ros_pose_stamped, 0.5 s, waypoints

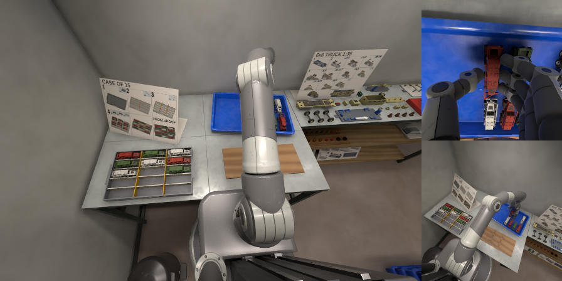R 745 -183 53, -1 -3 -100, -13 -99 3, 27, tips 0 -27 176, 30 23 178, 0 23 178, -30 23 178. Base. Head -5 57. Camera 10 151 770, 54 -4 -84, -8 -100 0
pose: {position: {x: 0.7450, y: -0.1834, z: 0.0530}, orientation: {x: 0.998, y: -0.064, z: -0.003, w: 0.017}}
gripper: {position: 0.0269}
thumb: {thumb_x: 0.0000, thumb_y: -0.0267, thumb_z: 0.1758}
index: {index_x: 0.0303, index_y: 0.0230, index_z: 0.1785}
middle: {middle_x: 0.0000, middle_y: 0.0234, middle_z: 0.1781}
ring: {ring_x: -0.0303, ring_y: 0.0233, ring_z: 0.1784}
base: {forward: 0.0000, left: 0.0000, turn_left: 0.000}
head: {pan: -0.081, tilt: 1.001}

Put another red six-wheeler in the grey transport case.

pose: {position: {x: 0.7448, y: -0.1831, z: 0.0528}, orientation: {x: 0.998, y: -0.064, z: -0.003, w: 0.017}}
gripper: {position: 0.0069}
thumb: {thumb_x: 0.0000, thumb_y: -0.0073, thumb_z: 0.1694}
index: {index_x: 0.0303, index_y: 0.0109, index_z: 0.1757}
middle: {middle_x: 0.0000, middle_y: 0.0126, middle_z: 0.1755}
ring: {ring_x: -0.0303, ring_y: 0.0112, ring_z: 0.1757}
